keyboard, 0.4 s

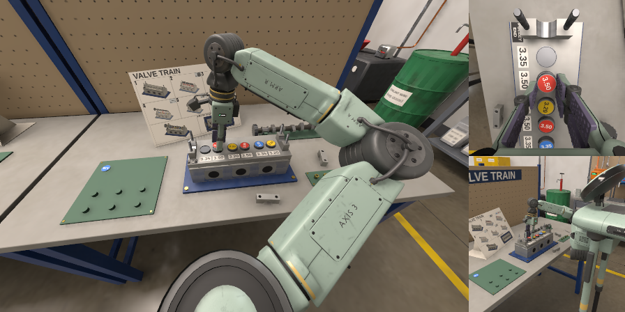R -49 324 393, -12 99 -1, -12 -1 99, 29. Base. Head -7 45. Camera 460, 0 70 71, 100 0 0

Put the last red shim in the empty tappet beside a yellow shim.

> f8 x3
